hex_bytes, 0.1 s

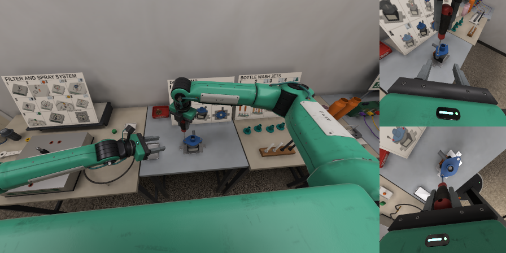R -29 526 406, 0 100 1, 86 0 -51, 33. L -139 551 319, 74 50 45, 53 -2 -85, 55. Base. Head -5 53. Camera 1622, 0 80 60, 100 0 0

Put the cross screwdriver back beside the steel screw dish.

7FF8067B17FA80572FFFF82C8178197F07D178E7FD800800800800800
